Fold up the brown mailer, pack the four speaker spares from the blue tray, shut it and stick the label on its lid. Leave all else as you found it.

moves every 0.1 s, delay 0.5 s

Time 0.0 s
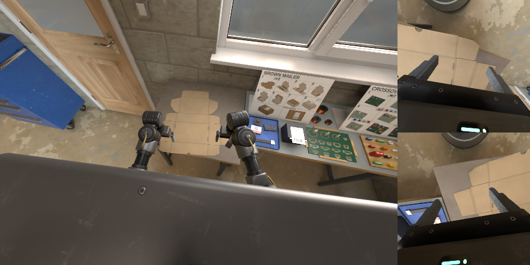C562 R542675329500600500401500512110e561638256 L450686337500600500401500512110e439641261

hold
B500500504
B500500516
B500500531
L498500500 B500500545
R498500500 B500500557
R498500500 L498500499 B500500566
B500500571
B500500572
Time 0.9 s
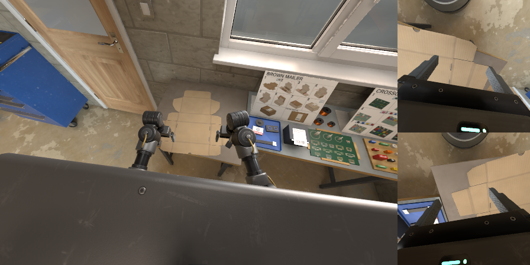C562 R541675329500600500401500512110e561638255 L450686337500600500401500512110e439641262

R500499500 B500500568
B500500563
R500500500 B500500553
B500500541
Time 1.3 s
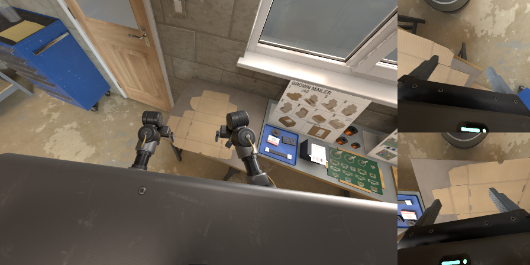C562 R541675329500600500401500512110e562638254 L450686337500600500401500512110e440641262

L501500500 B500500527
R502500499 B501500512
L502499501 B508500501
B522500497
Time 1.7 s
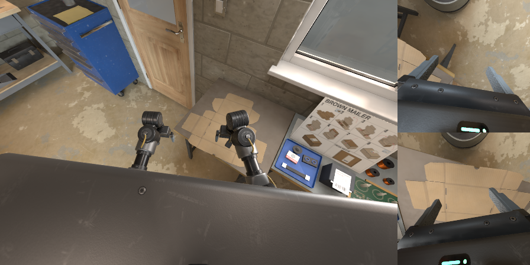C562 R541675329500600500401500512110e562638255 L450686337500600500401500512110e440641262

B537500497
B547500496
B550500495
B545500496
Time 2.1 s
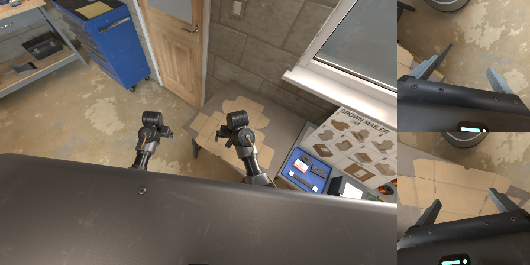C562 R542675329500600500401500512110e561638256 L450686337500600500401500512110e439641261

L500499497 B534500497
B519500498
B505500495
B499500483
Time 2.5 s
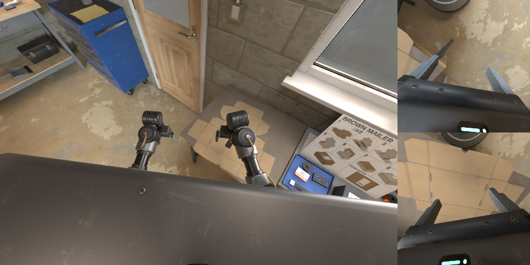C562 R542675329500600500401500512110e561638253 L450686337500600500401500512110e438641258

B499500467
R502500500 L502500501 B500500452
B500500441
R503501501 L502500502 B500500433
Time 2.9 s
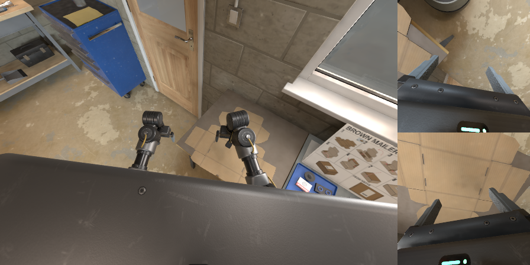C562 R541675328500600499401500512110e560638255 L450686337500600500401500512110e438640260

B500500433
L500499498 B500500436
B500500444
B500500456
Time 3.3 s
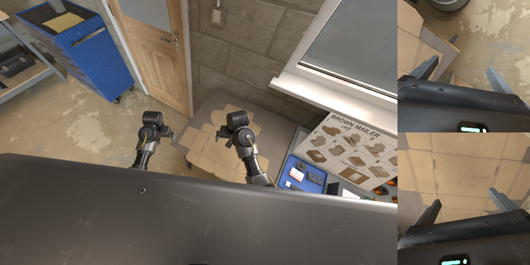C562 R542675329500600500401500512110e560638257 L451686337500600500401500512110e438641260

B500500470
R498500501 L499500500 B500500487
L498499499
hold
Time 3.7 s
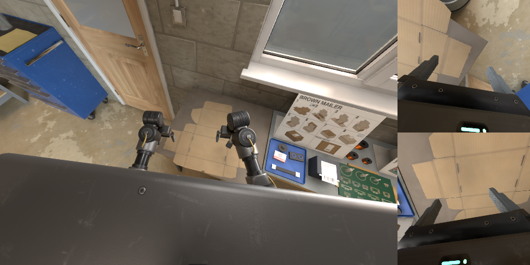C562 R542675329500600500401500512110e560638257 L451686338500600500401500512110e438641260

hold
hold
hold
R500500501
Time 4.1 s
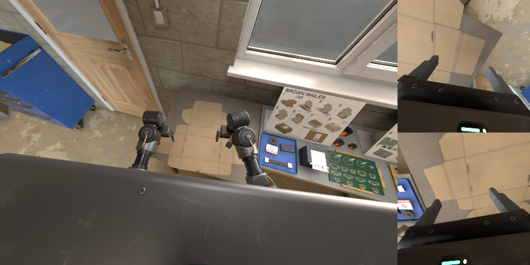C562 R542675329500600500401500512110e560638256 L450686337500600500401500512110e438641261

R498498506502497499500
R494495515506491498500
R489491526510484496500
R483487536514478494500
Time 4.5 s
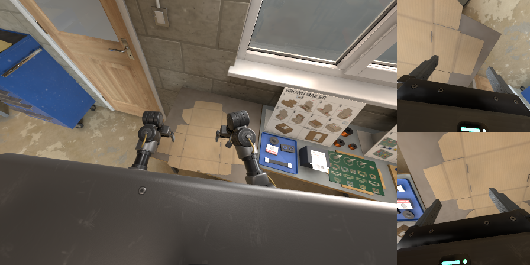C562 R542675329500600500401500512110e561638256 L450686337500600500401500512110e439641261

R477483544518472492500
R470479548520465490500
R463477547521459489500
R458479542520454487500
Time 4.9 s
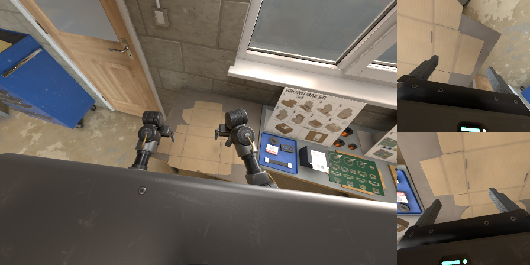C562 R540673334502600506400502503110e562638258 L450686337500600500401500512110e439641261

R454483535520450484500
R455490525518447482500e522473541
R462499515514444480500e523468541
R475508506509441477500e523463540
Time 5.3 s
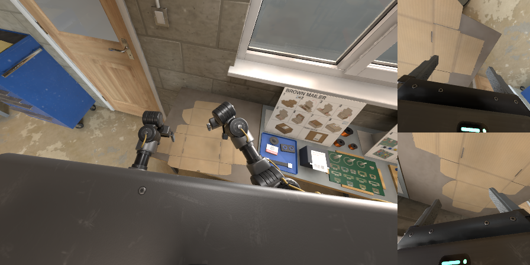C562 R528665353506594534410520460110e566634269 L450686337500600500401500512110e439641261

R492515498505441475500e524459539
R512520492500445475500e525456536
R533522488494450475500e524454532
R552520486490456474500e522452528
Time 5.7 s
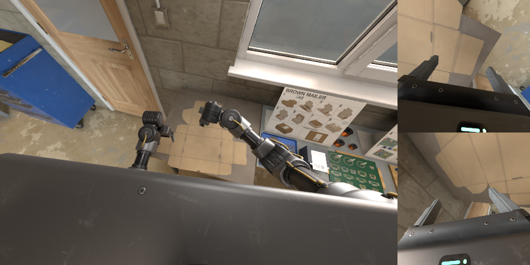C562 R509660366491580559469554422110e574624287 L450686337500600500401500512110e439641261

R567514486487464476500e520454523
R576506486484470478500e519455519
R576499485483477481500e517458515
R570493486485484484500e513463512
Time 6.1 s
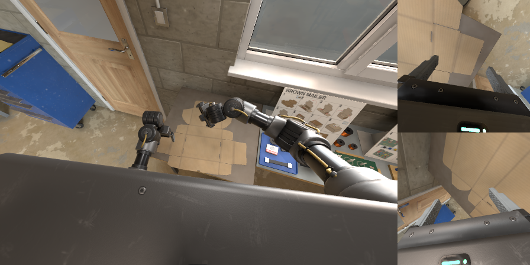C562 R509667365475584548556553436110e584606303 L450686337500600500401500512110e439641261

R561489488486489486500e509470508
R548487490488492490500e506477506
R533490493492495493500e505484503
R519494496495498496500e501492502
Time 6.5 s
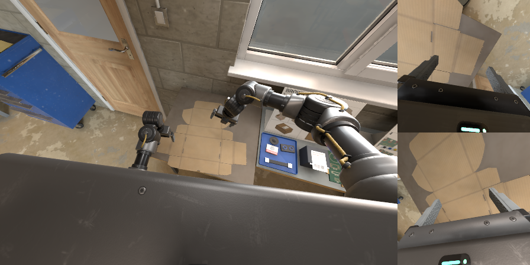C562 R538672359489597520594517469110e594587314 L450686337500600500401500512110e439641261

Re499496501
hold
hold
R500500499
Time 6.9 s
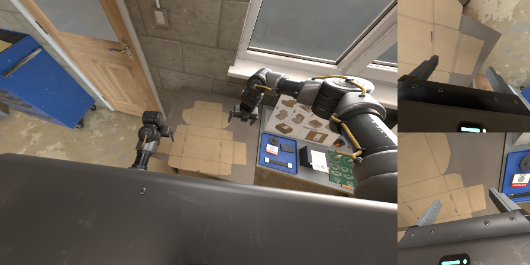C562 R562667355505600502599496484110e599573317 L450686337500600500401500512110e439640261

hold
L501499503501502500500
R500500500 L503496511504508501500
L506491522509516503500
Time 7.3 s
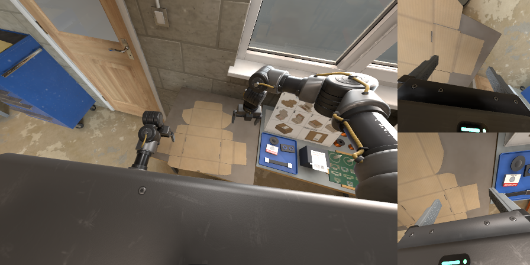C562 R565667354507600499599493485110e600571318 L450686337500600500401500512110e439641261

L511487531513523505500
L517481540516531507500
L523476545519538508500
L532471547522545511500
L542467545524551514500e480492526
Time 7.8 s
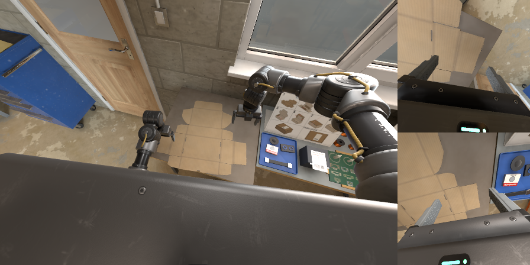C562 R565667354507600499599493485110e599571318 L451685340499600503402499518110e439640262

L551466539525557517500
L559467528526562519500
L564472513527566522500e476484529
L564481495527569524500e475482528
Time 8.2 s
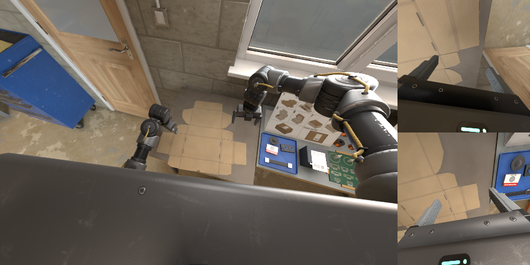C562 R565667354507600499599493485110e600571318 L458677356496596527420481557110e434639269

L560493478525569524500e474478529
L553506465520566522500e478474534
L541518463511555518500e488470540
L527525470502542515500e498466546
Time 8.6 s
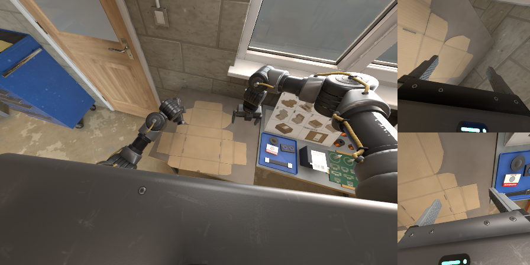C562 R565666354507600499599493485110e599571318 L479663373511580559494442581110e424634283

L510526482495530514500e506463547
L493524491491521515500e509461543
L478521497489516517500e510458541
L464517503489511519500e510457537
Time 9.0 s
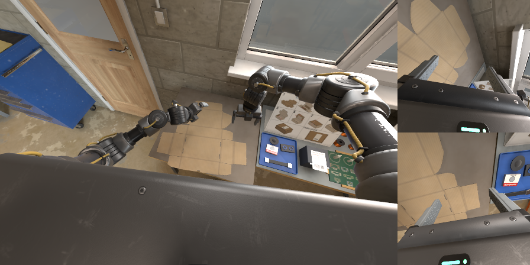C562 R565667354507600499599493485110e600571318 L505659366546568556574435517110e414624296

L454511509490507520500e509458532
L448504513491503520500e508459528
L444498516492500520500e507459524
L445492518493498519500e507463519
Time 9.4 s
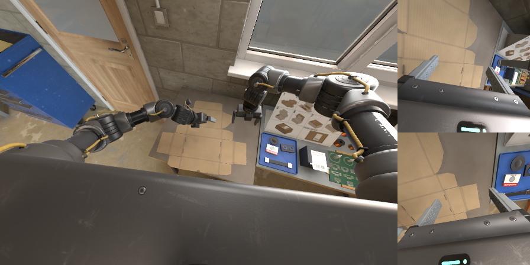C562 R565667354507600499599493485110e599571317 L510670357551581529586453479110e415609315

L448487518494496517500e507466516
L454485515496495515500e506471513
L461485513497495513500e505476509
L470486510498495510500e503481506
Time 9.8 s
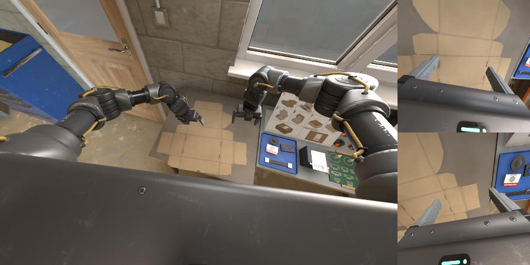C562 R565666354507600499599493485110e600571318 L492675360528595511593475473110e418591329

L480490507498496506500e502486504
L489494504499498504500
hold
hold
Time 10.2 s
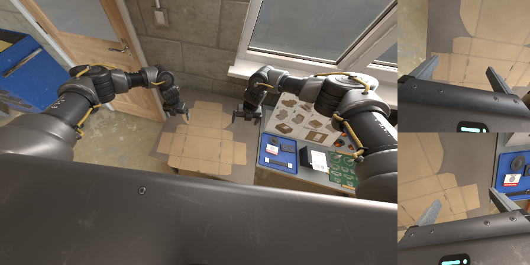C562 R565666354507600499599493485110e599571318 L470671367504600504598497479110e420577335

L500500500
hold
hold
R500504500e500504500 L500504500e500505500
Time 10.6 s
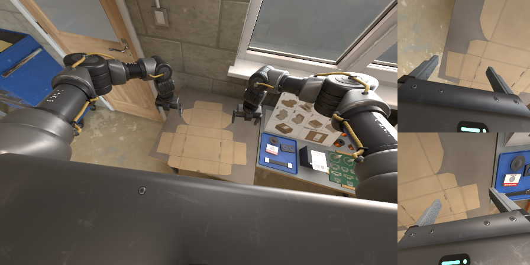C562 R565666354507600499599493485110e600571318 L460667370494600501599506485110e421571338

R500511500e500511500 L500511500e500512500
R500518500e500518500 L500518500e500518500
R500523500e500522500 L500523500e500522500
R500527500e499525499 L500527500e501525499
R500525500e499524499 L500525500e501524499
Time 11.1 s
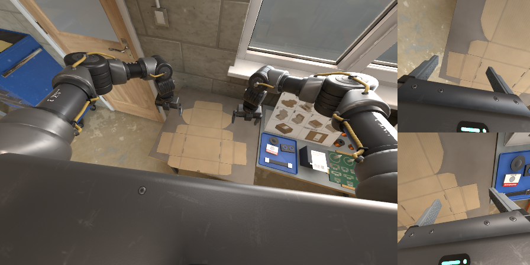C562 R565666354507600499599493485110e600571318 L460666370493600501599507485110e421571338

R500520500e500520500 L501520500e500520500
R500519500e501519500 L500519499e500520500
R500519500e501520500 L500519499e500520500
R500520500e501520500 L500520500e500520500
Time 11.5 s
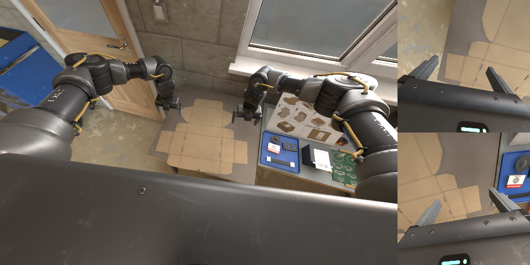C562 R565667354507600499599493485110e599571318 L460667370493600501599507484110e421571338

R500522500e500521500 L500522500e500521500
R500520500e500520500 L500521500e500521500
R500519500e501520500 L500519500e500520500
R500516500e502518500 L500516500e499518501
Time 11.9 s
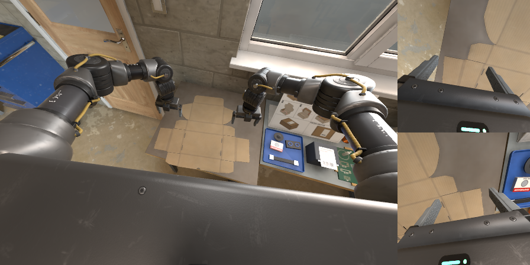C562 R565668354507600499599493485110e599572318 L460668370493600501599507484110e421572337

R500510500e502513500 L500510500e498513501
hold
R500500499
hold
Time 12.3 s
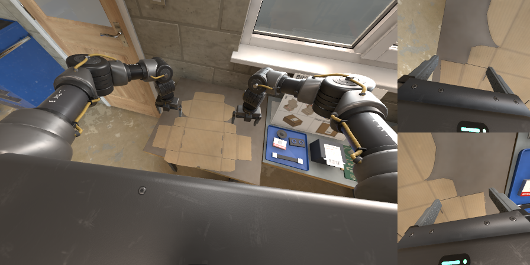C562 R565668354507600499599493485110e599572317 L460668370493600501599507484110e421572337

hold
hold
R499506500500500500460 L499506500500500500460
R499511500500500500460 L499511499500500500460
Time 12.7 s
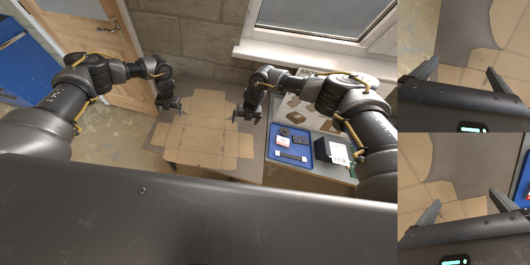C562 R565666354507600499599493485110e600571317 L460666370493600501599507485110e421571337

R499513500500500500460 L499512499500500500460
R499512500501500500460 L498512500500499500460
R498512500500500500460 L498512499500499500460
R498512500500500500460 L499512499500500500460
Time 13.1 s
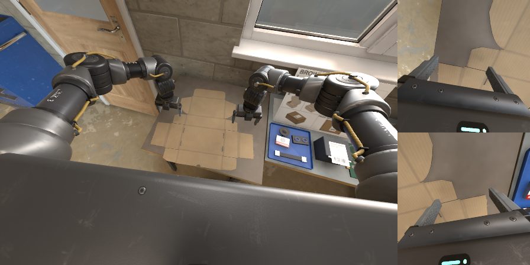C562 R565666354507600499599493485110e600571318 L460666370493600501599507485110e421571338

R498512500500499500460 L498512499500500500460
R499512500500499500460 L498512499500500500462
R500511499500500500461 L499511500
R500509500 L500509500
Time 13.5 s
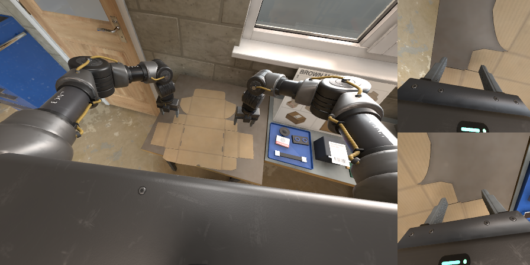C562 R564671354507600499599493485072e598574317 L459671370493600501599507485067e422574337

R500508500 L500508500
R500507500 L500507499
R500504500 L500504499
L500503500
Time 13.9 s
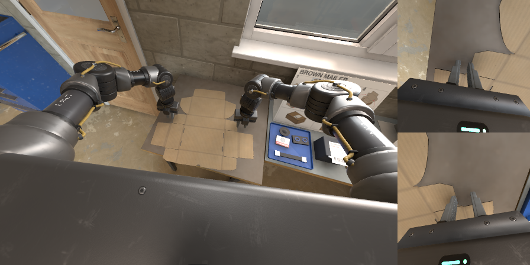C562 R564677354507600499599493486024e595577317 L458677370493600501599507485010e423577336

hold
hold
R494502501 L506502499
R490501502 L511501498
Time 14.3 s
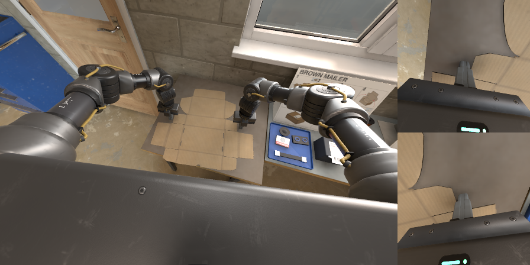C562 R564680354507600499599493485000e594580317 L458680370493600501599507485000e424579336

R490501502 L511501499500500499500
R496501501
R497498501 L503498500
R497494501 L503494500
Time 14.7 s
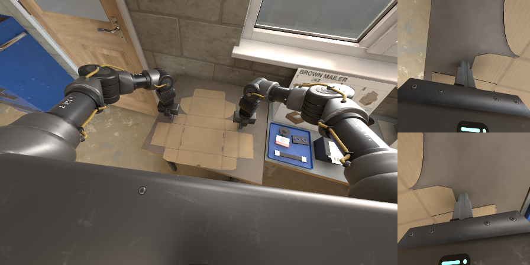C562 R564680355507600499599493485000e594580317 L458680370493600501599507485000e424579336

R497490501 L504490500
R496487501 L505487499
R494484501 L506484498
R491482501 L508483498
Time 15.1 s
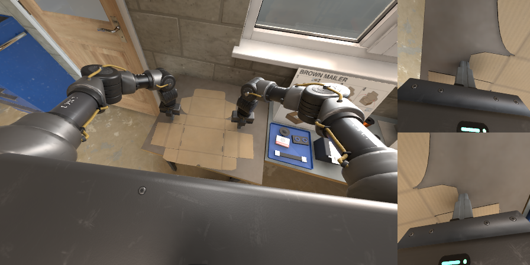C562 R562680355508600499599492485000e592580318 L461680370493600501599507485000e426579336

R487483502 L512483499
R484484502 L516484498
R480487503 L521487497
R476491504 L524491497
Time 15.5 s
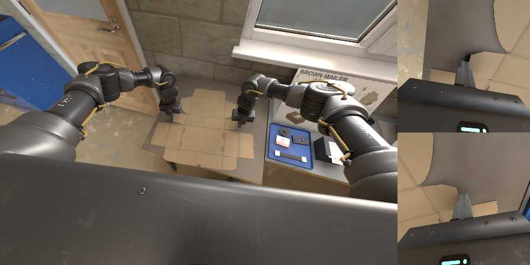C562 R561676355508600499599492485000e593578318 L461675369493600501599508485000e425577336

R472495504e481493506 L527495496e518493504
R470499505501499503500e480492506 L530500496e520493504
R474503505501500505500e488497503 L526503498499500495500e512498502
R476504505501500508500 L524504497499500492500
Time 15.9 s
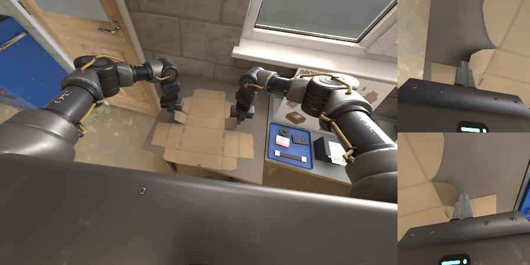C562 R557668356508600499598491485000e592574320 L465668369492600501599508486000e426574338

R476509503502500509500 L523508496499500491500
R479512502502500509500 L521512496499500491500
R483516502501500509500e503518494 L518516497499500491500e497518494
R485519503501500510500 L515519498498500490500
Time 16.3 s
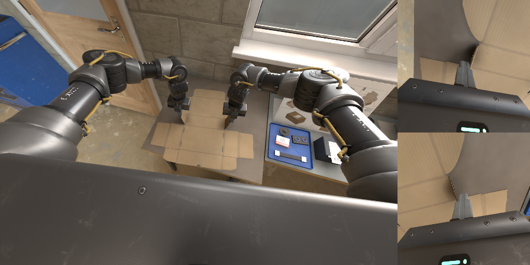C562 R546666357506600499599494486000e584570322 L476666367494600501599506485000e433570339

R488520503502500509500 L512519499498500490500
R490518502502500509500 L509518499499500491500
R495511500 L505512499
hold
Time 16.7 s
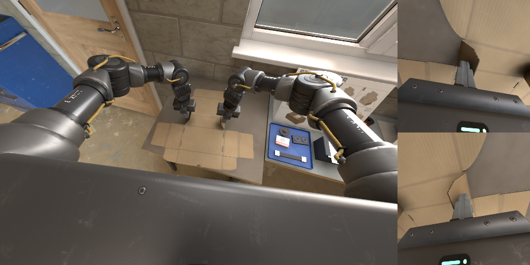C562 R537670359493600501599507485000e582574322 L486670366507600499599493485000e434574339

R500501500 L501500500
R500501500
hold
L501500499500500499500
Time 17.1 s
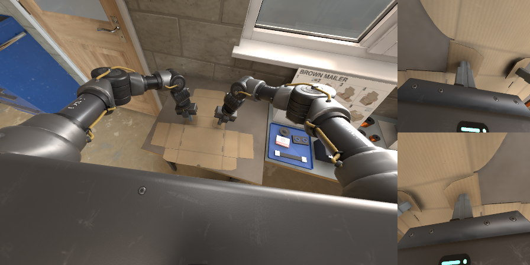C562 R532678359480598503597520486000e584581319 L491677365520598497597480486000e432581336

hold
hold
R512486496500500499500 L487486500500500502500
R524472491499500497500 L474473499500500504500
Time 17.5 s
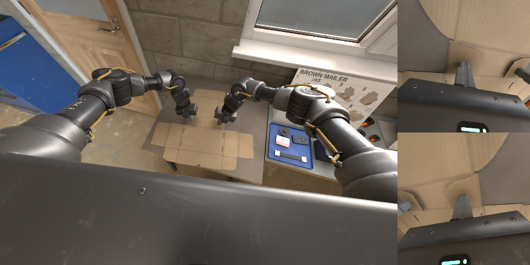C562 R532678359480598503597520486000e584582318 L491678365520598497597480486000e433582336

R529470483499500495500 L467471492501500505500
R526478473499500495500 L467478482501500505500
R523486466499500496500 L467485475500500505500
R521492461499500496500 L468492470500500505500
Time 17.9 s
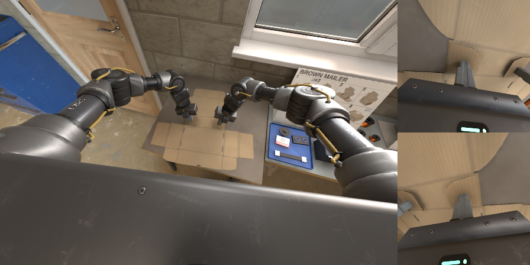C562 R532677359480598503597520486000e584582318 L491677365521598497597479486000e432582335

R518496459499500495500 L470497467500500504500
R517498458499500495500 L471499465500500504500
R514501457499500495500e514496494 L473501463500500505500
R511503456498500495500e509492498 L476502462500500505500e483499493
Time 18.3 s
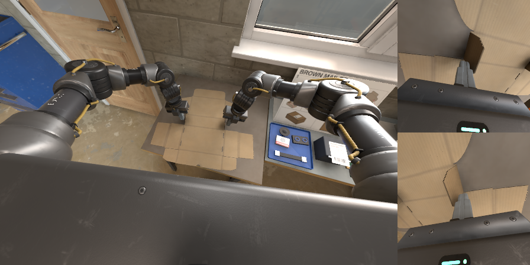C562 R544666350487599502598514485000e598575317 L476666360514599499598486485000e419575336

R508505456498500496500e503497499 L479505460501500505500e489495497
R505508456499500496500e497498502 L482508460501500505500e494499498
R504510456499500495500e491503504 L485510460500500505500e497505497
R502513459499500495500e488512502 L486513461500500504500e503505500
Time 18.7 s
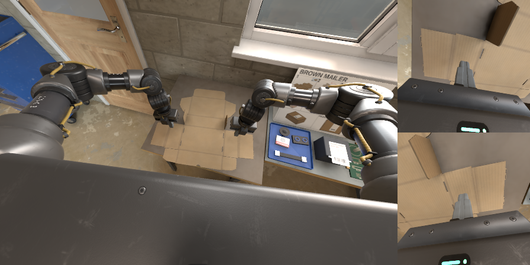C562 R552665332493600502599507485000e609575312 L464665345507600499599493485000e405574332

R501522466498500495500 L488522467500500504500e508510500
R501529476499499496500 L492529478500500504500
R500525488 L496525489500500503500
R499517496499500499500 L500516497
